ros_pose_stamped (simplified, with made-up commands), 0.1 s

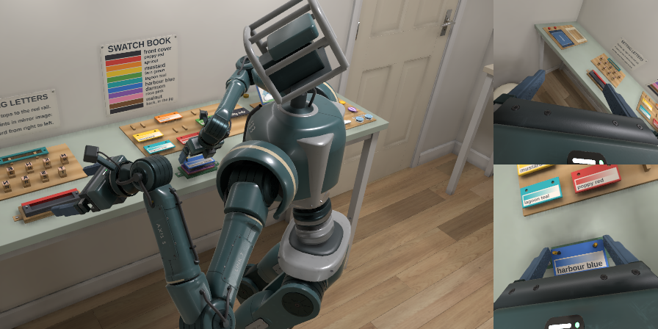R 394 -187 46, 48 -34 -81, -56 -83 0, 99. L 367 429 315, 88 0 -48, 9 -98 17, 110. Base. Camera -222 1080 934, 27 -79 -54, -93 -37 7
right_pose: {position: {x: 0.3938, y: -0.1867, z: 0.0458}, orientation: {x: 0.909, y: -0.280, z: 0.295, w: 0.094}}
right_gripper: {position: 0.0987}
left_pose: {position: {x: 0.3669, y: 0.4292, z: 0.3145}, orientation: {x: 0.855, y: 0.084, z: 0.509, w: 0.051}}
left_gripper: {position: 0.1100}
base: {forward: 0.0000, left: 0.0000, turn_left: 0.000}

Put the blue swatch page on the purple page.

right_pose: {position: {x: 0.3937, y: -0.1867, z: 0.0408}, orientation: {x: 0.909, y: -0.281, z: 0.295, w: 0.093}}
right_gripper: {position: 0.0857}
base: {forward: -0.0002, left: -0.0002, turn_left: 0.000}
